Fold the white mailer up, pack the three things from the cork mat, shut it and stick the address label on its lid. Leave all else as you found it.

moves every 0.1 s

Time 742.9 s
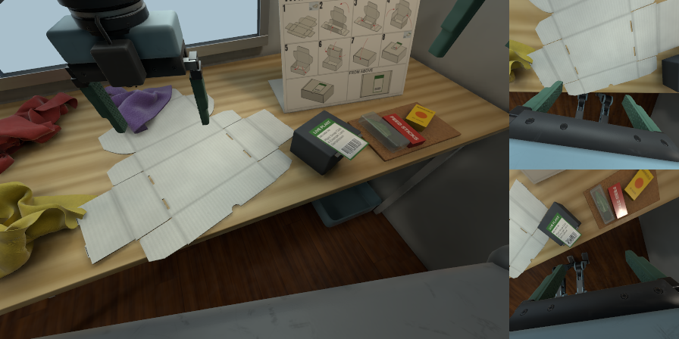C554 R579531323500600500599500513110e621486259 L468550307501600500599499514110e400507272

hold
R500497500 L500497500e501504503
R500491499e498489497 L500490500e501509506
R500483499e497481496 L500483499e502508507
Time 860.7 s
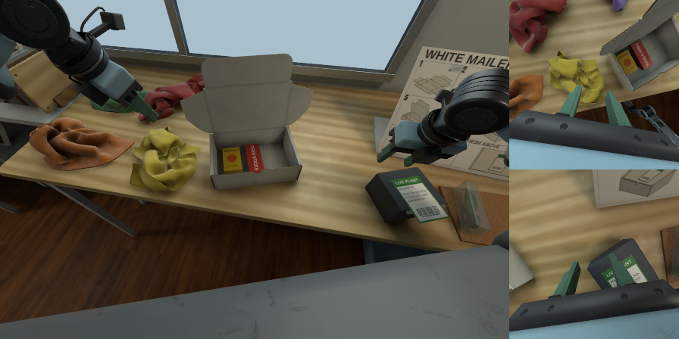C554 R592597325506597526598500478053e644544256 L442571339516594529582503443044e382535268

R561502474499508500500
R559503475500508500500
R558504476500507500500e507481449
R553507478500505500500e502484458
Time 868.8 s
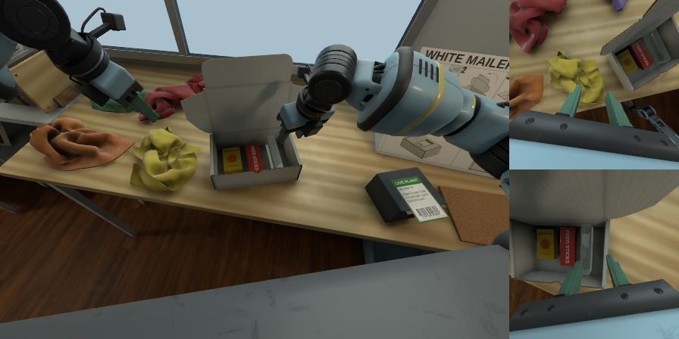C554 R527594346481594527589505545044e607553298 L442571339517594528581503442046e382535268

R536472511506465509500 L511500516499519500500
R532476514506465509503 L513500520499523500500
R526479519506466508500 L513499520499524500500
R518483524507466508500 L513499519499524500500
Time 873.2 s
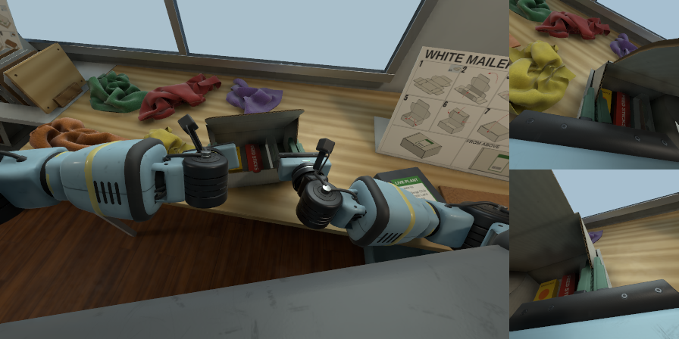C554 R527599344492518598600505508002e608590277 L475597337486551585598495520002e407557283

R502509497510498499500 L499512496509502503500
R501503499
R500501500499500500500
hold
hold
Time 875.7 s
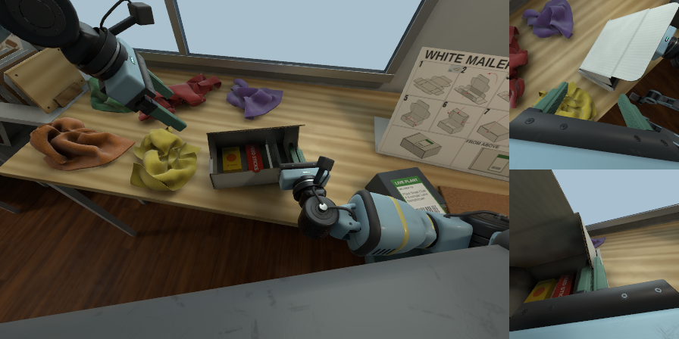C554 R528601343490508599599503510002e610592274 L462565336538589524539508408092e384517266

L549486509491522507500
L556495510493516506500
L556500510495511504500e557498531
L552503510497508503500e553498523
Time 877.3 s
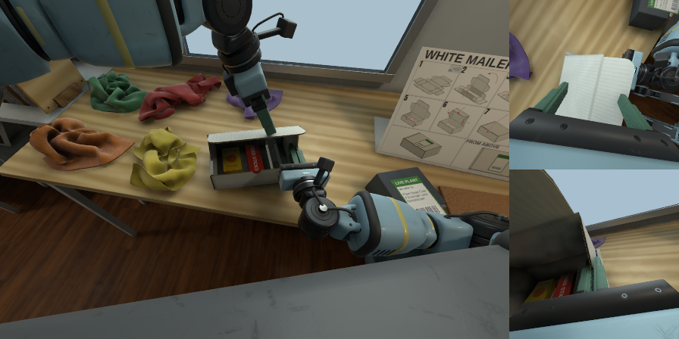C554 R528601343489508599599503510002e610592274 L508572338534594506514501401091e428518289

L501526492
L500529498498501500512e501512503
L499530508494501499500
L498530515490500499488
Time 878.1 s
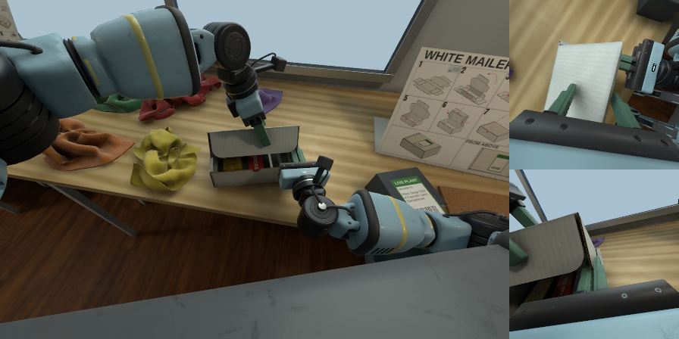C554 R528601344491509599600503509002e609592275 L508590342535594496513491401065e432530292

L500508504497500500500
hold
hold
hold
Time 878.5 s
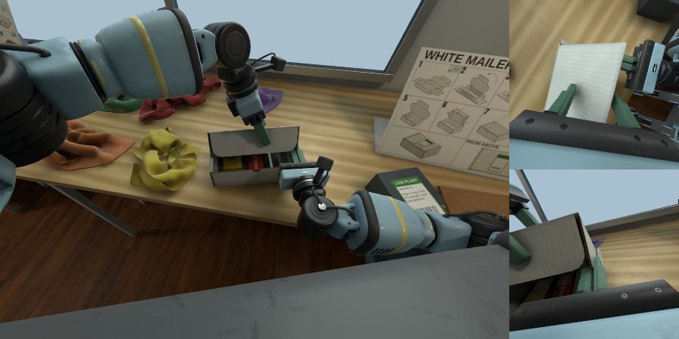C554 R528601344491508599600503509002e609592275 L508591342535593495513489401064e433531292

R499499499499499501518
hold
hold
R500501500
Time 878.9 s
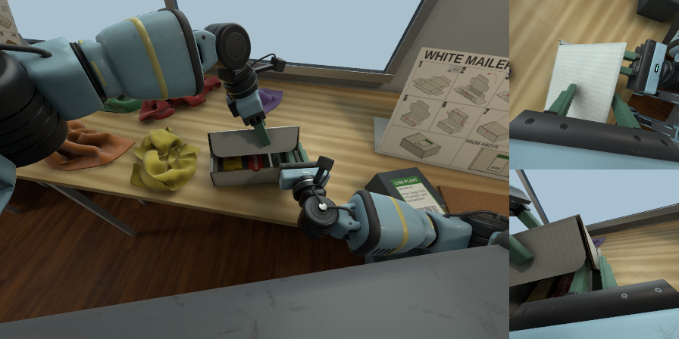C554 R528601343490509599599503510020e609592275 L508591342535593495513490401065e433531292

R501501497
R503499477
R508495461e513502486
R525487474500499499500e528486487
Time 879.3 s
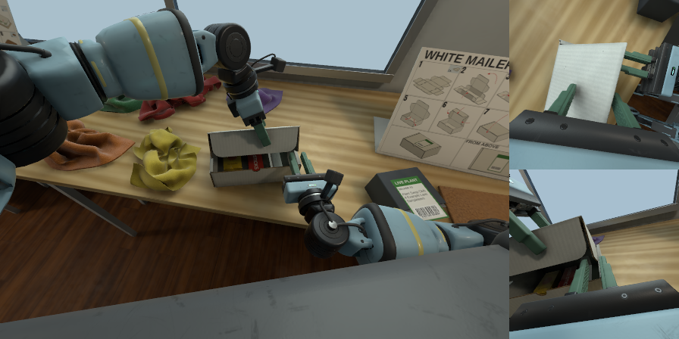C554 R531600332489509599599504511020e612592271 L508591342535593495513490401065e433531292

R541479499501498496500e542467489 L500505500500500500497
R543474515503496487500e544455491 L500509498506499501500
R535472521505493477500e538451493 L500514495512499502500
R528474522506489469500e533450491 L500517494515500503500
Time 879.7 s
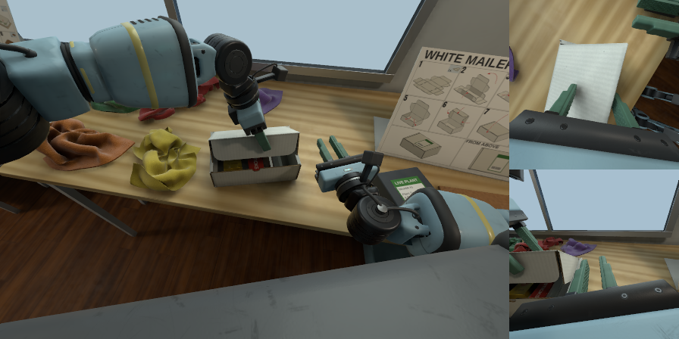C554 R547588338483508598596478518020e629575267 L508594341534594508514503401063e429530291

R528477519506488465500e531451485 L499518494516500503503
R536484509506488464500e532450471 L500518494516500503500e494486498
R545491497507488465500 L500515494512500502522
R550497486506488467500 L501506489494500499500e496512501
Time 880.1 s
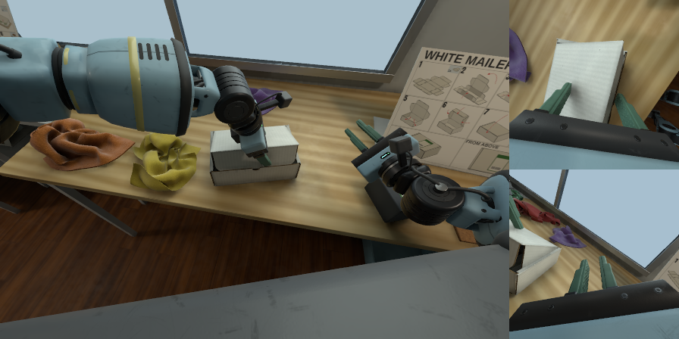C554 R565582340470511595566431529020e643553255 L509600338531591526514523404087e427524290

R550501478505489469500 L502497486476500497519
R545504468505491474500 L501498486479501497500
R539507460504493479500 L501503489
R534508453503494483500e499460456 L501508491
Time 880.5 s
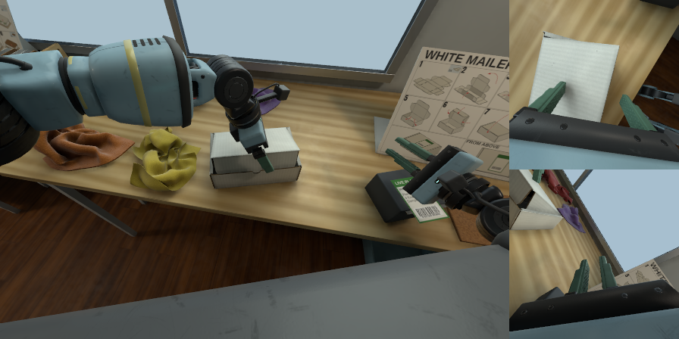C554 R584584325463518591532410531020e649532233 L509599333534594506514502401100e426531291

R531508451503495485508 L501509495498500500500
R530509450503495486500 L501511496
R530511450503495487500 L501511497
R529513450503495487500 L501511498
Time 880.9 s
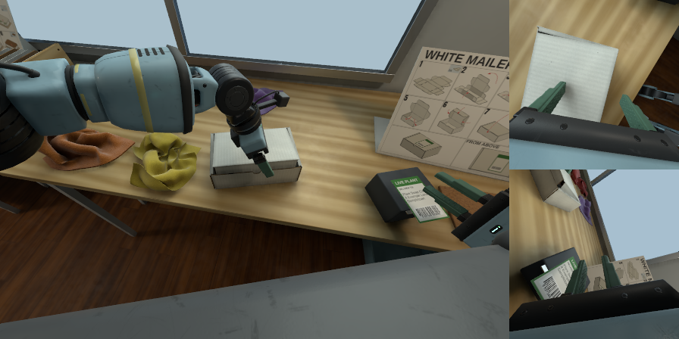C554 R595588305461522590512405529028e646516217 L509602332534594506514501401100e426532291

R529515451502495487500 L501510498
R530517451502495487500
R528516454503495488500e495488494 L500503499
R517509472502497492500
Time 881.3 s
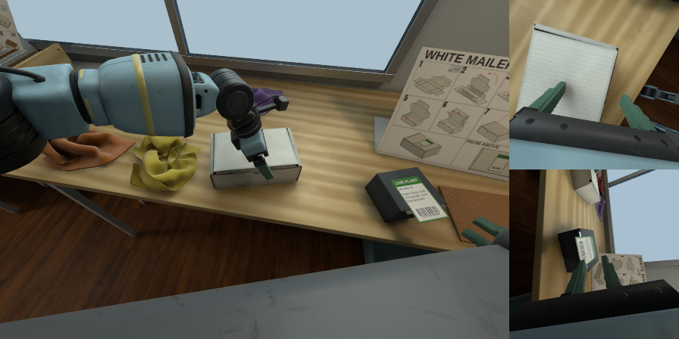C554 R608595284460528587491404526028e642506213 L509604332534594506514501401100e426534291

R505503491
hold
hold
R500500501
hold
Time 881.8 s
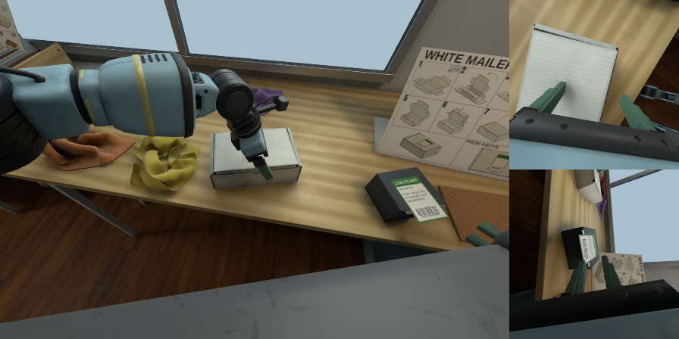C554 R609595281460528587488404525028e641506212 L509604332534594505514501401100e426534291

R498507503503500501497 L500504500
R493518507507501503500 L500507500
R491523513509501505500 L501509500
R491520517509500505500 L501508500
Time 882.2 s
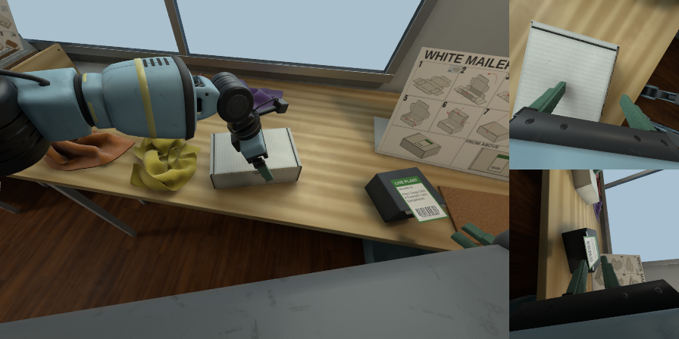C554 R607602284459519589492402517025e646518217 L509606332534594505514501401099e426535291

R491514519507500503497 L500505500
R491507522504501502500
R491502520502500501492 L500500500
R493501515 L500492499
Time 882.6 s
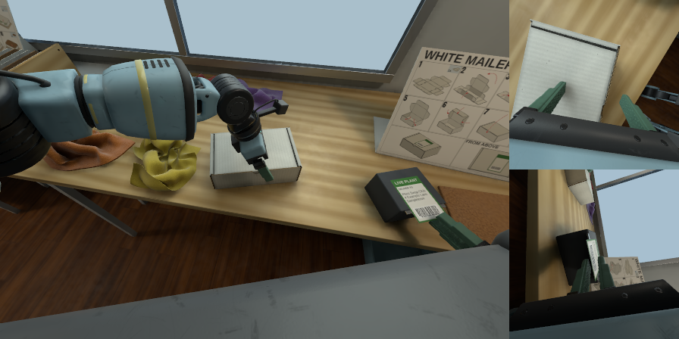C554 R603605293459510590496401509014e649528224 L509606332534594506514501401100e426535291

R496501509500500500486 L500488500
R498500503 L500491500
hold
hold
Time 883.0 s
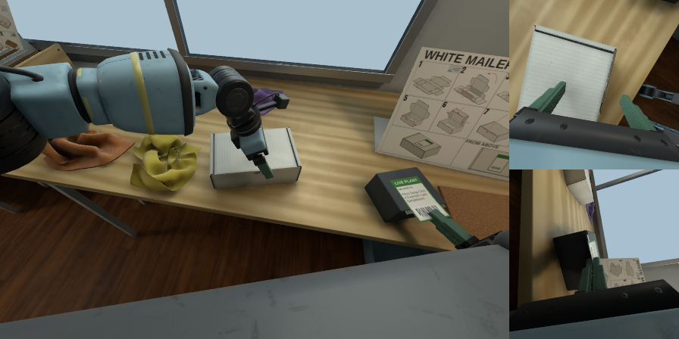C554 R602605295459510591496401509000e649529225 L509603331534594505514500401100e426534291

R500496499 L487492510501500499460e492493498
R501490498 L464478528504499497460
R502478494 L446467542506498495460
R503463491e491467470 L441465545506497495460
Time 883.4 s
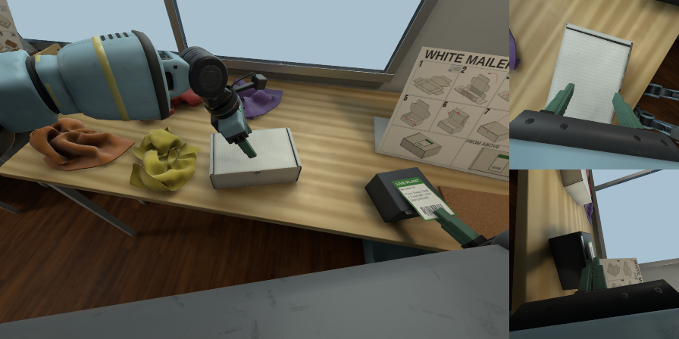C554 R602602294459510590496401510000e648524221 L499596339537593509515503401071e416531288

R503466492 L455473534505498496460
R502482496 L479487516503499498460
L497498504500500500465
hold
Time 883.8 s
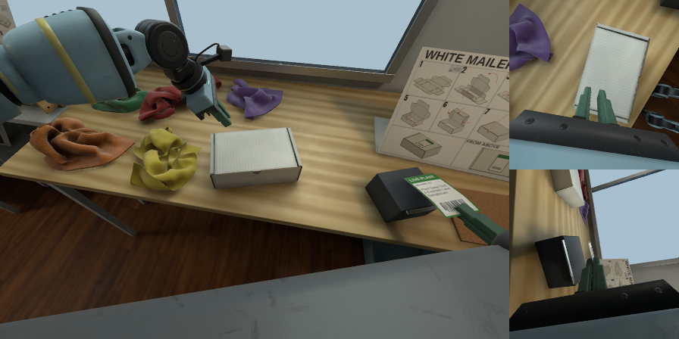C554 R603591292459511591496401510000e645516214 L484587351541590514517508402006e410531286

L501500500500500500500
R493494509
R480483525500501500500
R469480539
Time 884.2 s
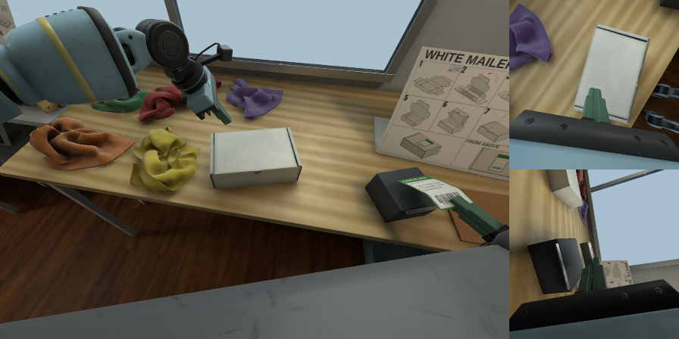C554 R599588297459510591496401509000e645516214 L484587351541590514517508402000e410531286

R463487547
R461495550
R460497551499501499500
R459498551
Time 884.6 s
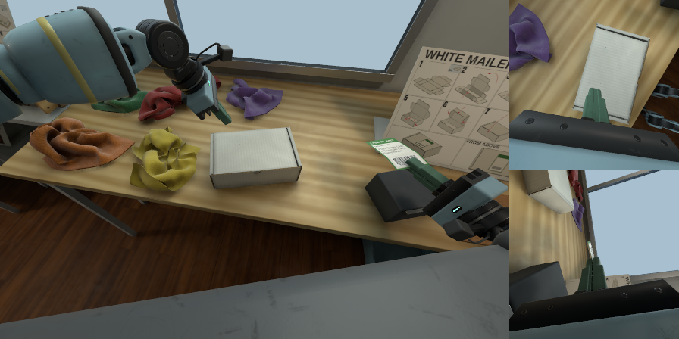C554 R583584318460511591496401510000e649530227 L484587351541590514517508402000e410531286

R458498549
R455499543
R449502533499502500500
R443505523e477539558
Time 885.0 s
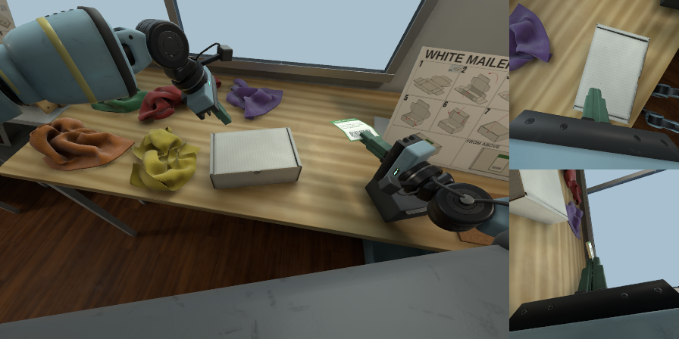C554 R563584337461511591496401510000e646548250 L484587351541590514517508402000e410531286

R438506515499502499500
R436507508 L505503501
R436509501499501500500 L516509503
R437510496499502500500e450535547 L525511504500501500500e521504508
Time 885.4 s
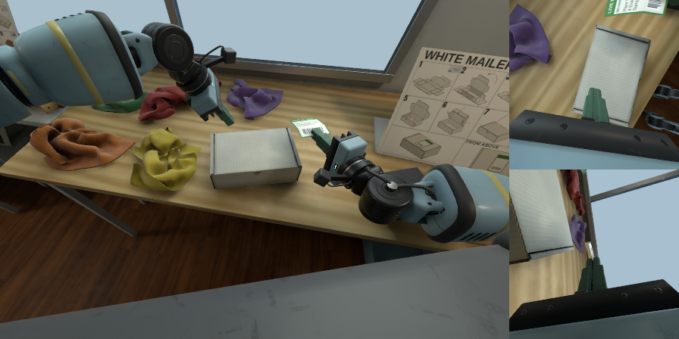C554 R539587341463512592495401511000e630565273 L486589351541590514517508402000e413532287

R438511491e445533542 L527511504
R443512489499501499500e447531531 L526511505
R454517489e454528519 L525512505501501500500
R470521492500501500500e468522508 L526512504
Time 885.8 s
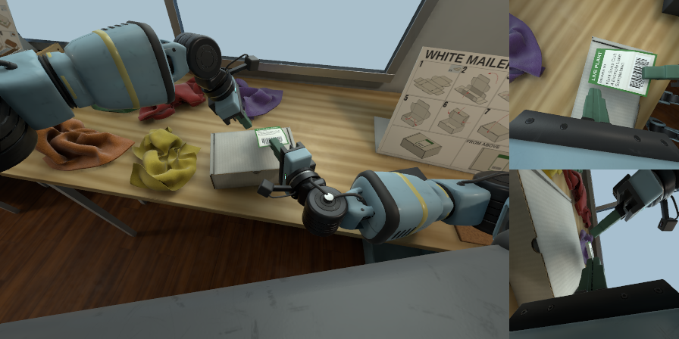C554 R513591337465514592495401513000e608578287 L497593353541590514516508402000e424534290

R486526494e484517499 L526512504
R496522497 L521508503
R500511498 L510505501
R500502499
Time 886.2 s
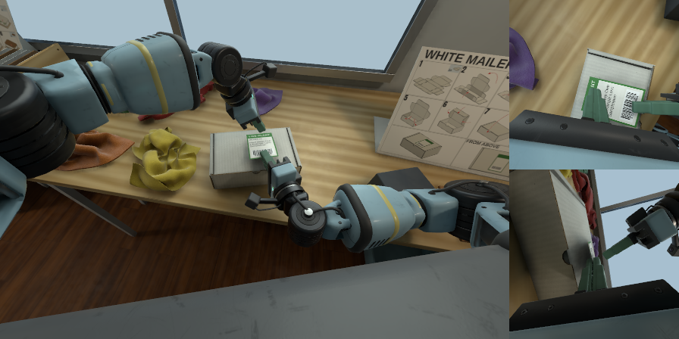C554 R507601335465514593495401513000e603583287 L507598354541590514515508401000e431537292

hold
hold
R499503501 L500510500
R498505502 L500519501
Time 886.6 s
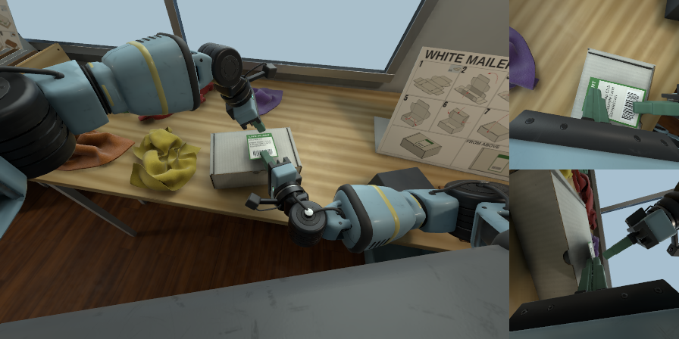C554 R507601335465514593495401513000e603583287 L507598355541590514515508402000e432538292

L499522501
L499518500
L500511500
R500500500500500500510
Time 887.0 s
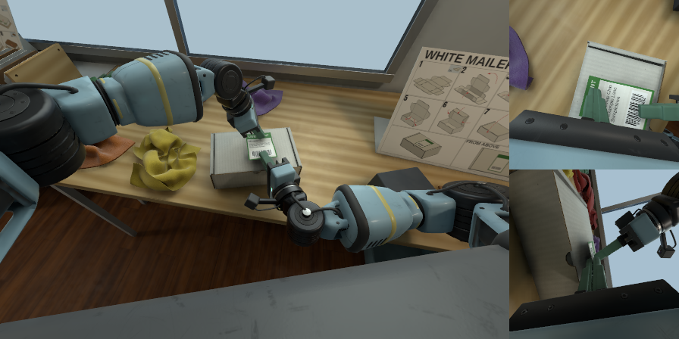C554 R507602336465514593495401513000e603584287 L507605355541590514515509402000e432542292

R500500499499500500509
hold
R500500501500500500500
R501500498
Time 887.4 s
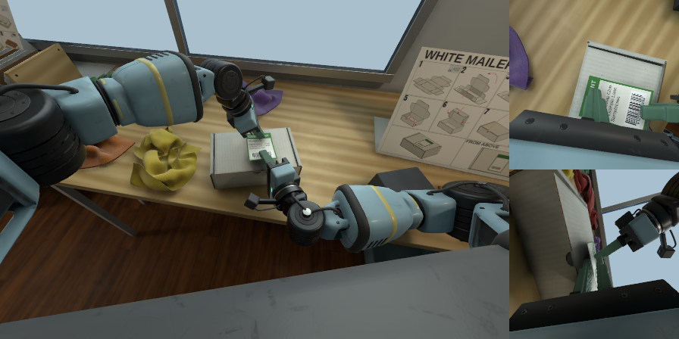C554 R507602336465514593495401513010e603584287 L507605355541590514515509402000e432542292

R503498483
R505494469e505504494 L500505499
R510490468 L501497495
R517487477 L502489488
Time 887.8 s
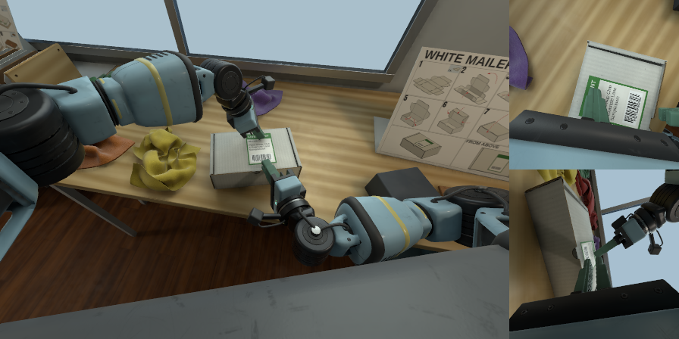C554 R508600326465514593495401513008e605585284 L507605355541590514516508402000e431541292

R533486492 L503490479e486485498
R549484507 L502499474e485488498
R558485521 L502511481e490499498
R561488528 L501516492e498507500
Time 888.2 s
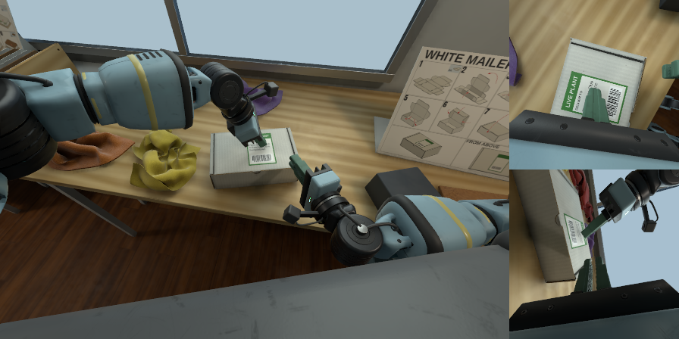C554 R528593327465514593495401513008e624573276 L508604345541590514516509402000e426537291

R559490529 L500512498499501500500e501506500
R554493527500500500540 L500506498
R541496520500500500540 L500497494
R527497513500500500540 L501489488
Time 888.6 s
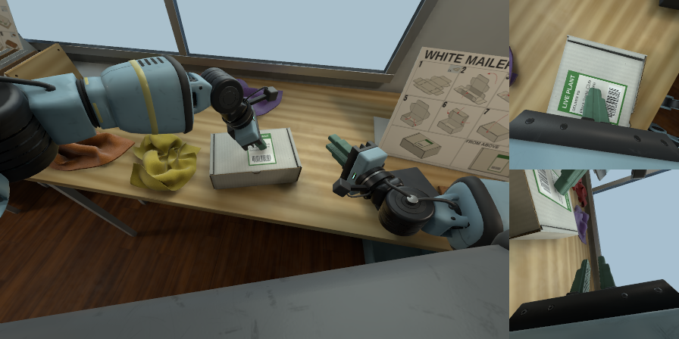C554 R551590338465514593495401513024e639557262 L508605344541590514515508401000e425538291

R513498506500500500526 L502489481
L502499476
R500500500 L502512482
L501517493e500504500
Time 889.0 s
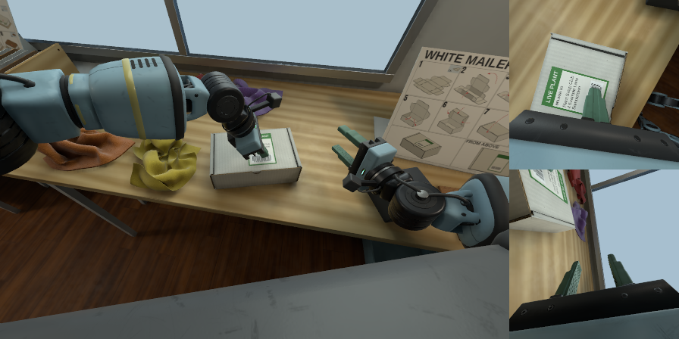C554 R554589339465514593495401513050e641555260 L509604336541590514515508401000e422535290

L500512499
hold
hold
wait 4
R500500502
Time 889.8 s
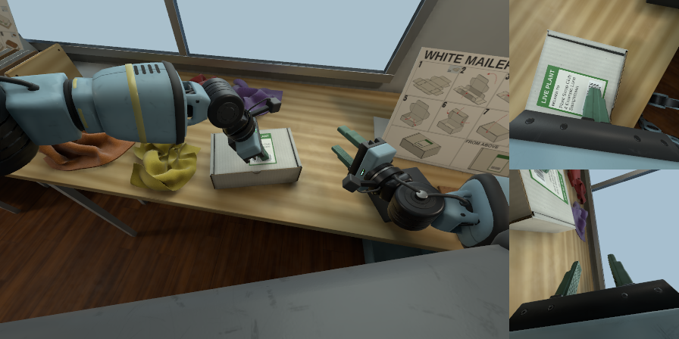C554 R554590339465514593495401513050e641555260 L509606336542590514515508401000e422535291

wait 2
R500501501
hold
L498505499499500501540
L489489500
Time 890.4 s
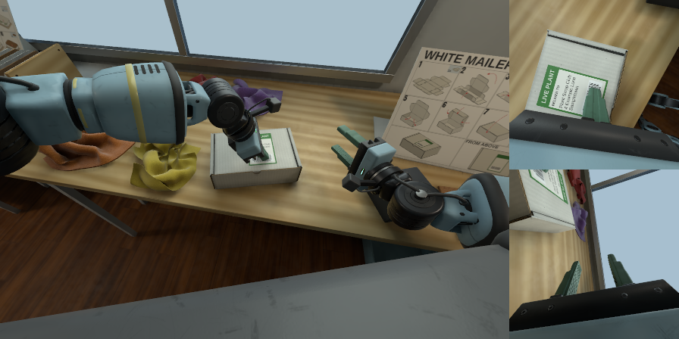C554 R554590339465514593495401513050e640556260 L509606336542590514515508401001e422535290

L477471499
L463463501e467480488
L451471500e459485483
L444476500e457490480
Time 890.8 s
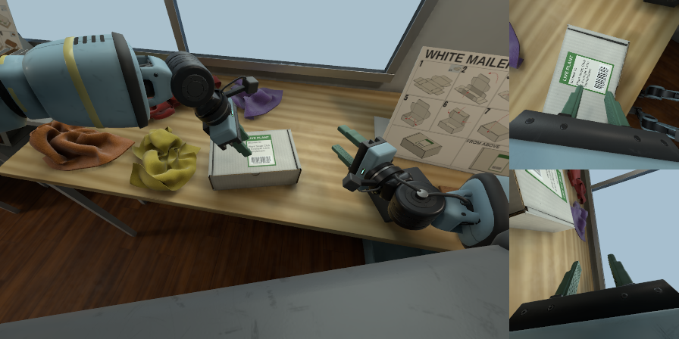C554 R554589339465514593495401513050e641555260 L497594336541590514515508401040e409528285

L442477501e458491477
L442478501e460494475
L443477501e463494474
L443478501500500500500e467496474
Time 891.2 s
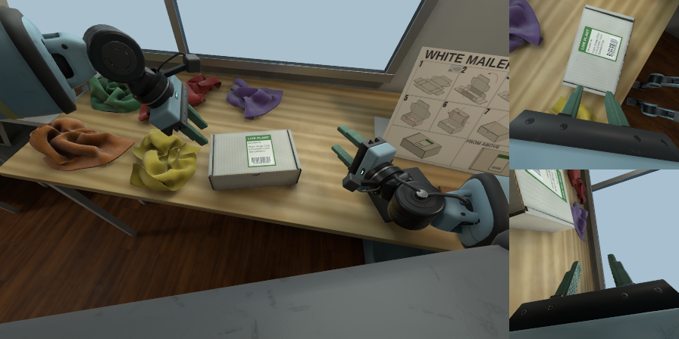C554 R554589339465514593495401513050e641555260 L468583336541590514515508401040e391525275

L447479501e473497476
L467487501
L489497500
hold
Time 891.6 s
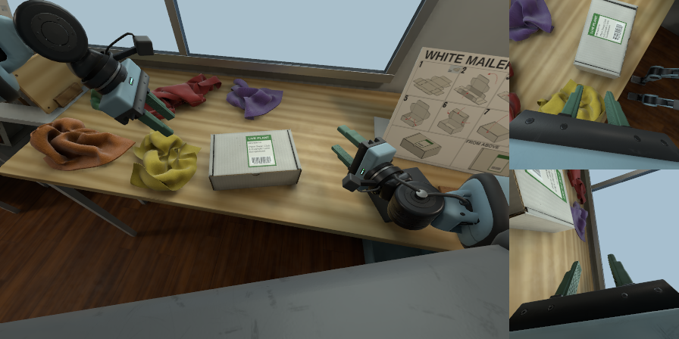C554 R554590339465514593495401513050e641555260 L454578336541590514515508401040e384525268

hold
hold
hold
hold
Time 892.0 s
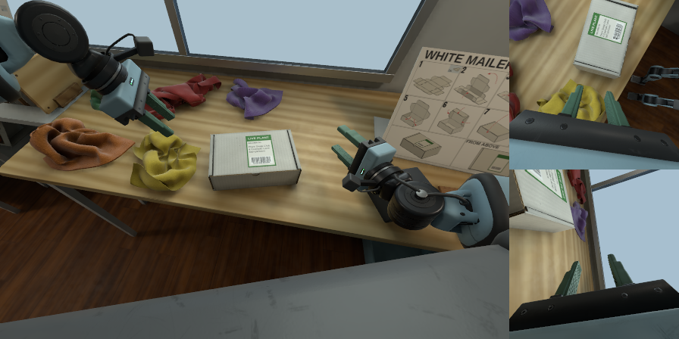C554 R554590339465514593495401513050e641555260 L454578336541590514515508401040e384525268

hold
hold
hold
hold
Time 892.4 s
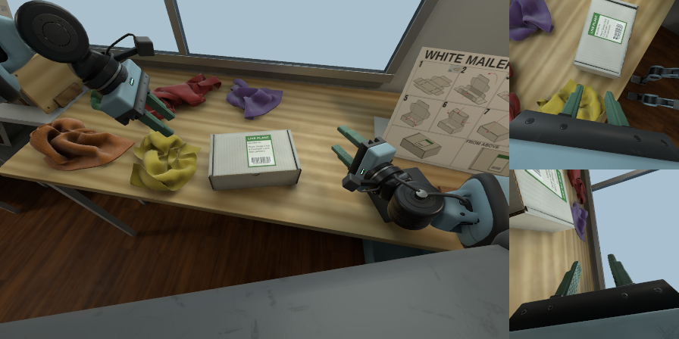C554 R554590339465514593495401513050e641555260 L454578336541590514515508401040e384525268

done
